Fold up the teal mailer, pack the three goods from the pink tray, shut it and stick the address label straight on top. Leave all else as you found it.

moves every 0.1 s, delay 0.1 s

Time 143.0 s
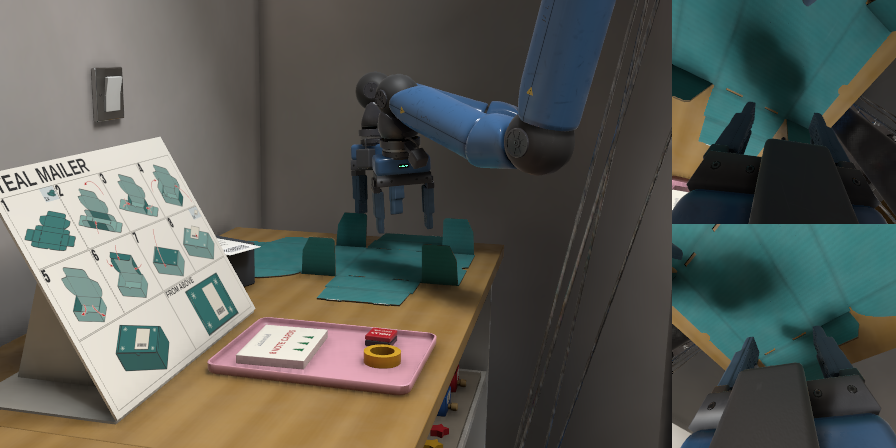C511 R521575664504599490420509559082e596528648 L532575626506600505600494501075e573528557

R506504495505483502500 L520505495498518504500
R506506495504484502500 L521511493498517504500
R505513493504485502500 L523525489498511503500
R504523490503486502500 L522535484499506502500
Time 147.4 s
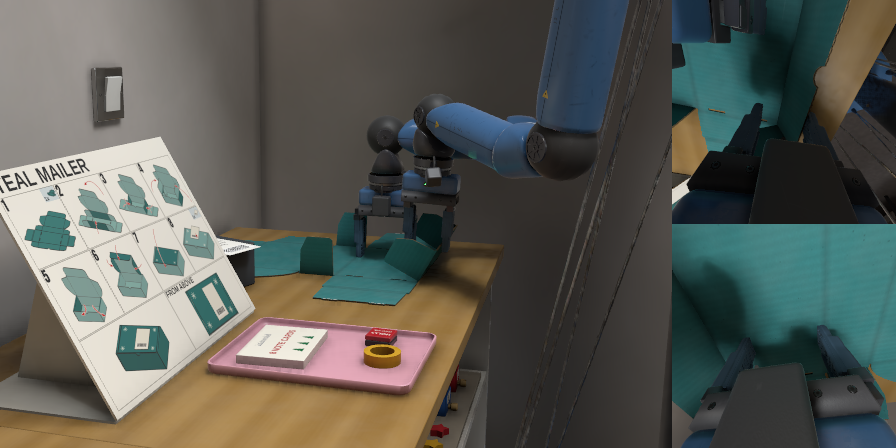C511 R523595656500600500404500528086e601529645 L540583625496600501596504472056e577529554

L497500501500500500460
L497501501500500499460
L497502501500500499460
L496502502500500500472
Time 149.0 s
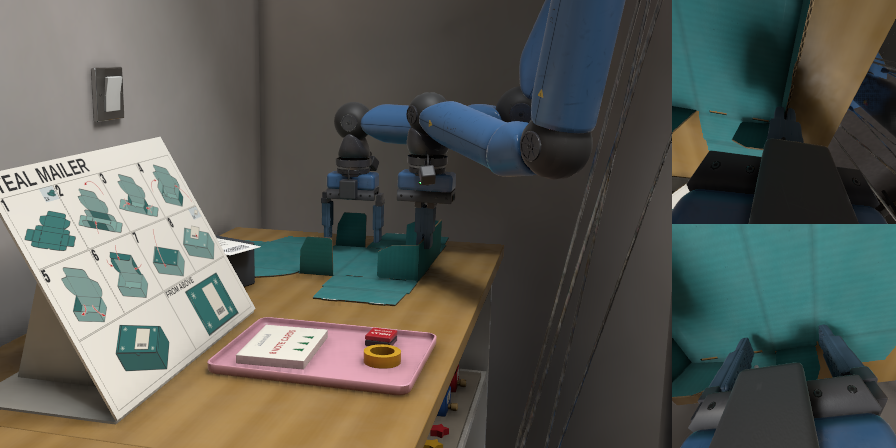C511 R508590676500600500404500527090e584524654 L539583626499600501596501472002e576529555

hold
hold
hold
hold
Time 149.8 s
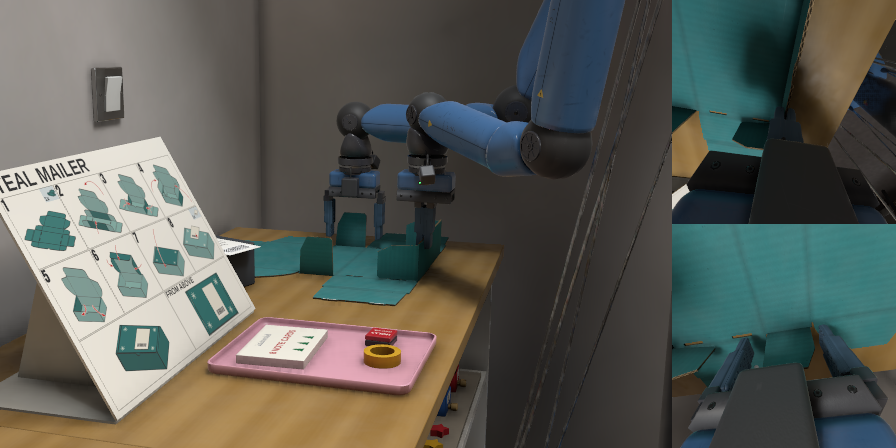C511 R509590681500600500404500527090e584524654 L539583626499600501596501472002e576529555

hold
hold
hold
R506501501499501500500
R512500501
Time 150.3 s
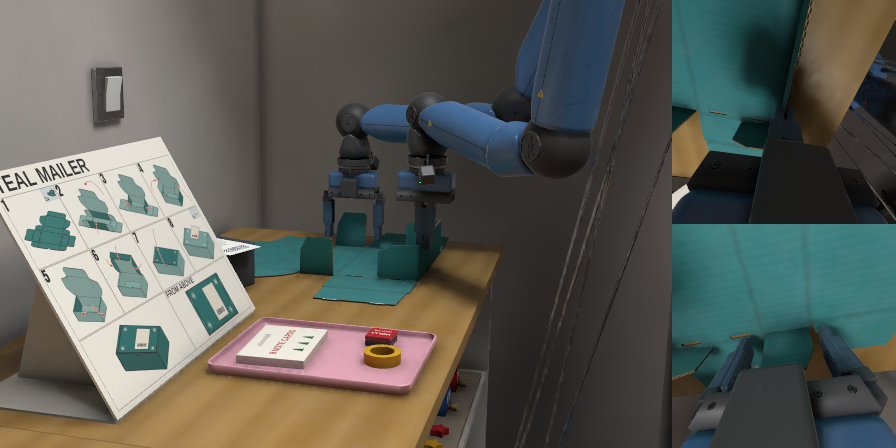C511 R509591681500600500404500527090e584525654 L539583626499600501596501472002e576529555

R513495500500501500500
R511487500
R515485498
R519484497
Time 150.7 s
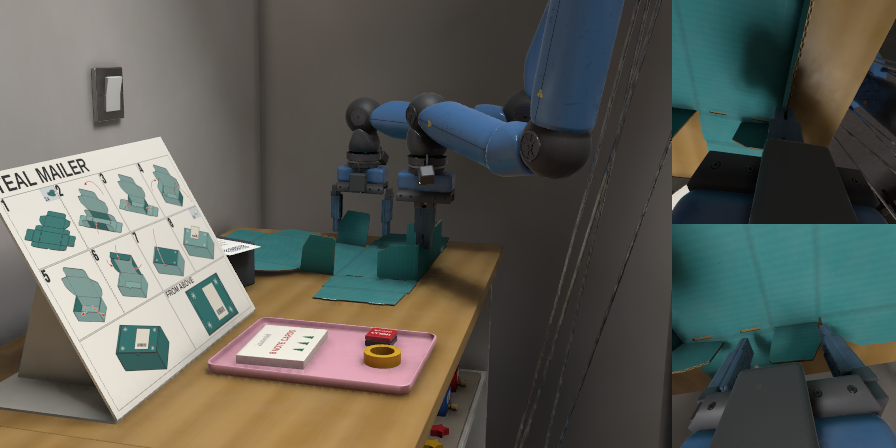C511 R514586681498600501404498529091e590527653 L539583626499600500596501471003e576529555

R523486495
R527489493499500497500
R531493491
R533498490
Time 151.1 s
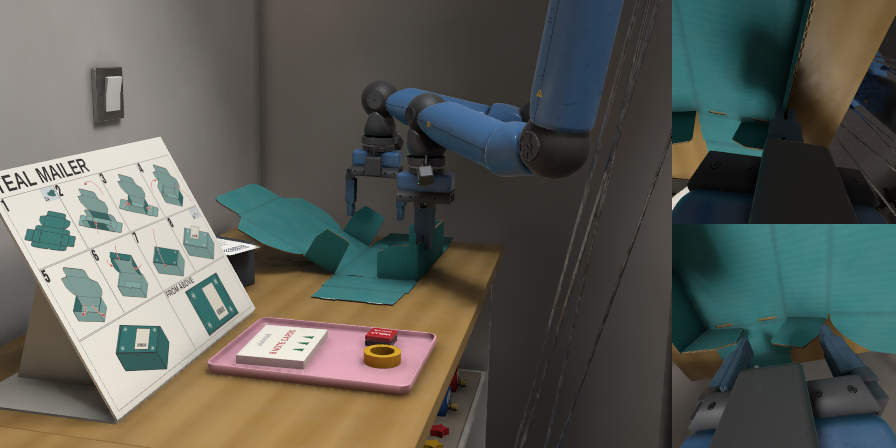C511 R523578678497600501404497529091e599529649 L539583626500600500595501470003e576529555

R532505490
R527510491499500497497
R516511494
R505510497499500497481 L500513500500497499540
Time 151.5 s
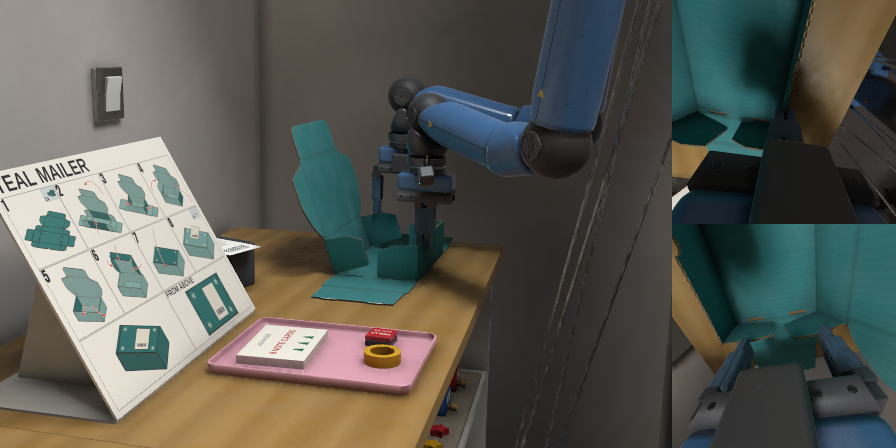C511 R535578674498600501404498529090e610530645 L539583626499600500595501470003e576529555

R498507498 L500508500
R495505499 L501503500
R496506498 L500498500
R497506497 L498489499500497500500
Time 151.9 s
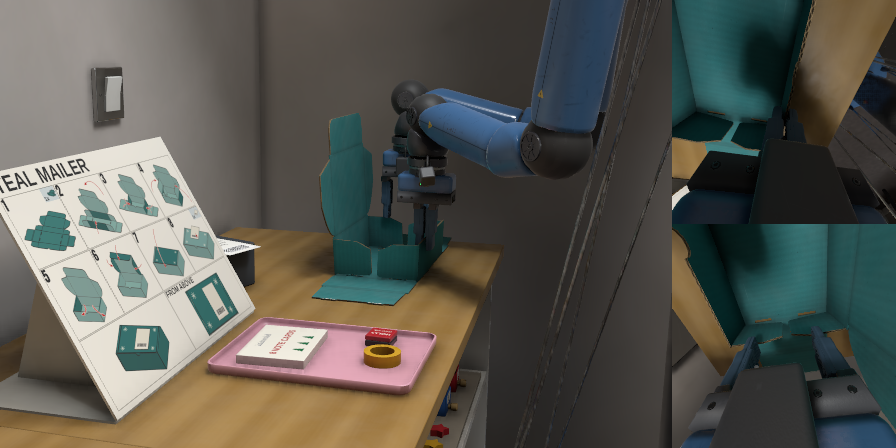C511 R535579673500600501404499529071e609530646 L539583625500600500596500471022e576529555

R497507496 L492479491500493500500
L486473482500486499500
R498509498 L481481475500476499500
R498511498 L479494471499468500500
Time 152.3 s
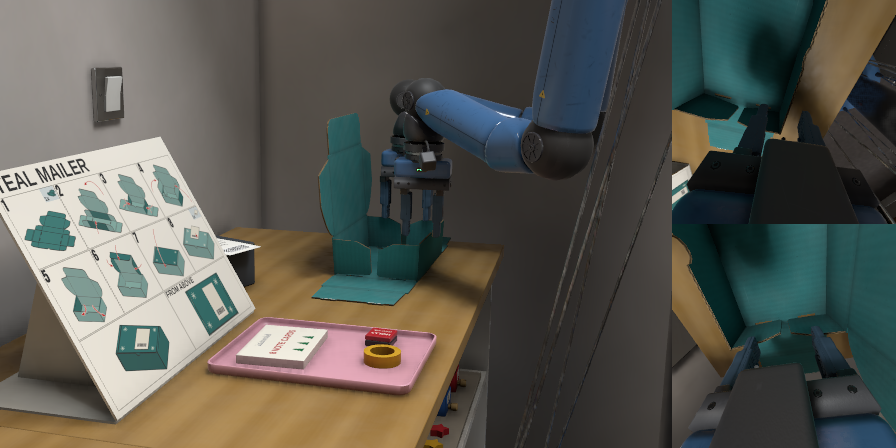C511 R534579672499600501404499529071e609530645 L535574620500600501599500487043e576529552

R498512499 L478502470500465499500
R499513500 L478505471500465499500
L475509472501465498500
L473512473502465498500
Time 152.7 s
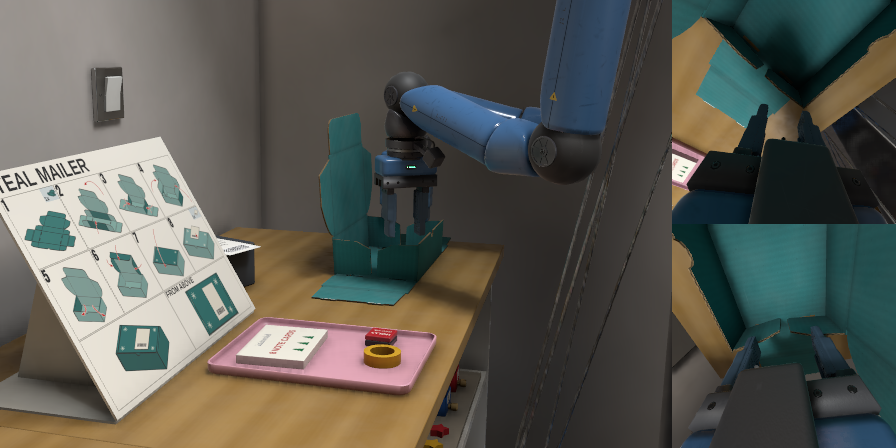C511 R534579672499600501404499529070e609530645 L526574607501600501592499539043e577530547

L472514474502465497500
L472514475502466497500
L472515475502466498500
L473517475502467498500
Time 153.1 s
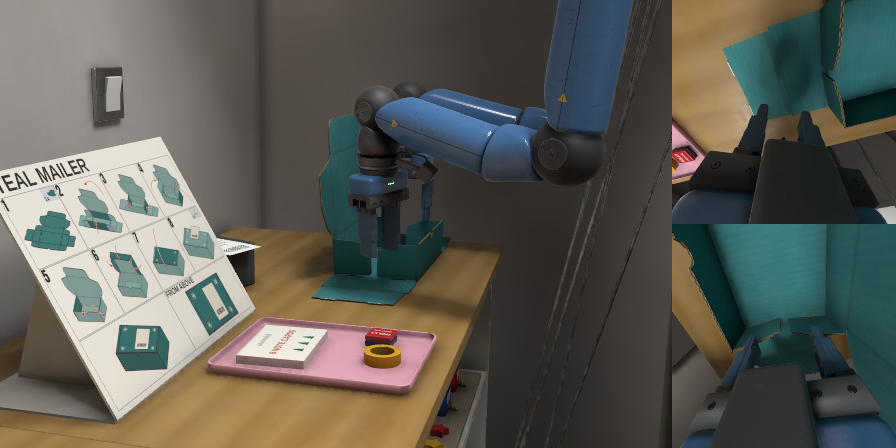C511 R534579672499600501404499529070e609530645 L515580594503600506559493580043e577530545

L479528481499475499500
L486537489497484500500
L493531496497492501500
R499513501499500499500 L497519500
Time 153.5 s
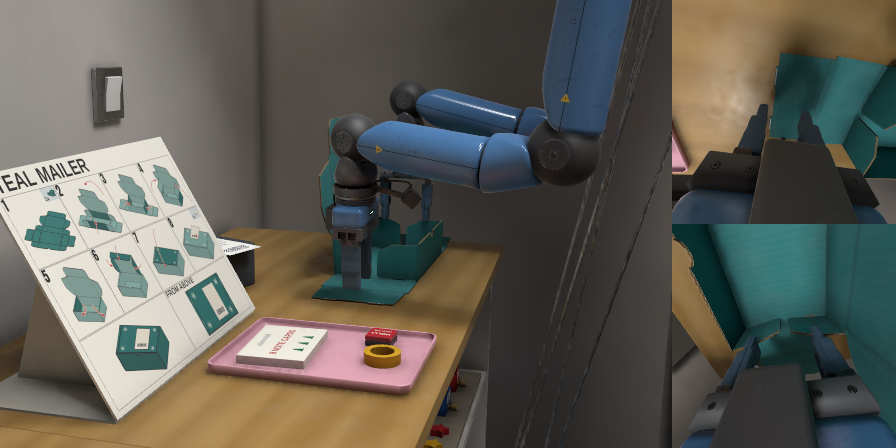C511 R534579671499600501404499529070e609530645 L507592587502600506529493596043e575530545

L499509501
L499503501
hold
hold
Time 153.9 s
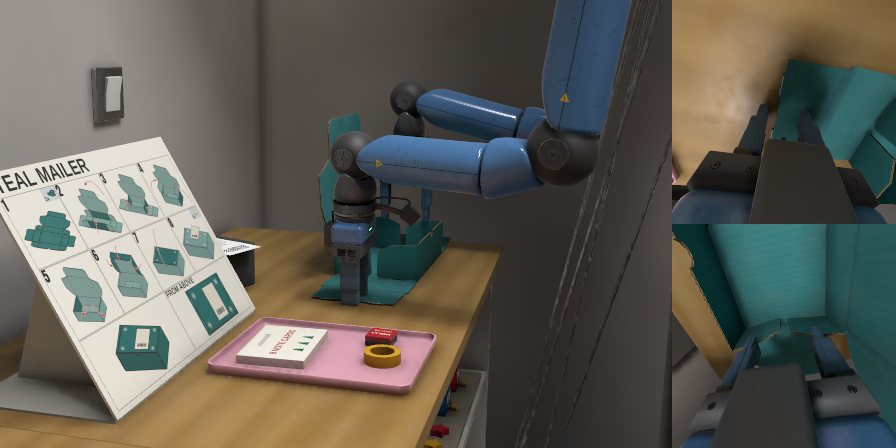C511 R534579672499600500404499529070e609530645 L507595587501600506528494596042e575530545

L500502509500502499500
L500501516500503499500
L499501514
hold
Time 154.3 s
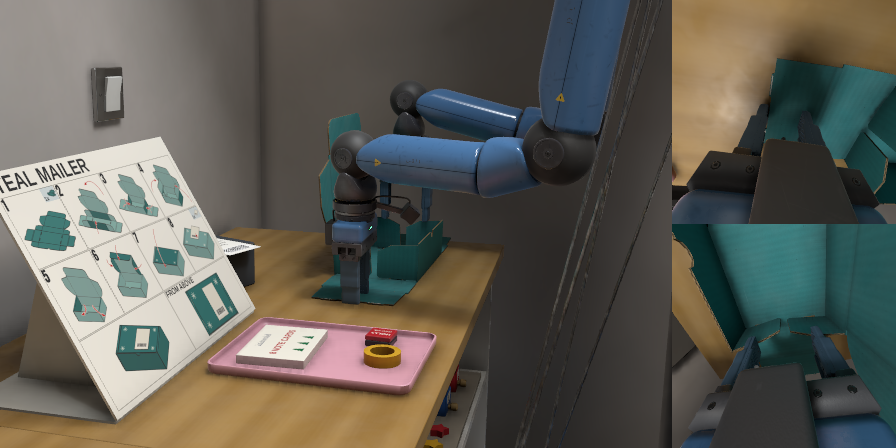C511 R534579671499600501404499529070e609530645 L508595590502600505530495595044e574530546

L498499505502501500500
L498496505505501499500
L498491505510500497500
L499486506515500495500
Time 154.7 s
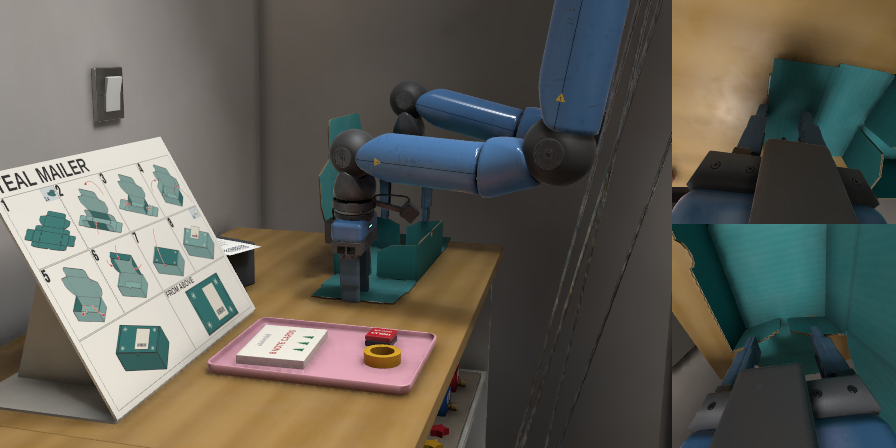C511 R534579671499600501404499529070e609530645 L508593590504599512530488594044e575530545

L500481508518500494500
L501478511519501494500
L502478516517501495500
L504479520515500495500
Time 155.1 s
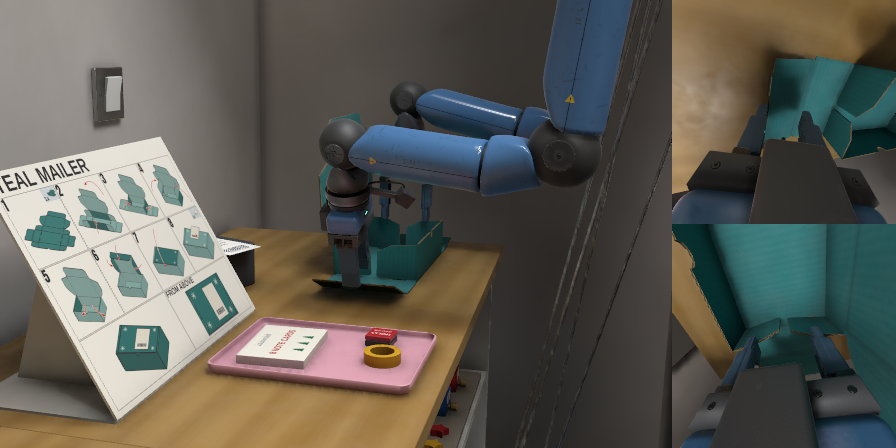C511 R534579671499600501404499529070e609530645 L508584592511593536528463588044e576530543

L506483525512501496500
L507488528509501497500
L508495530
L508501530503500499500
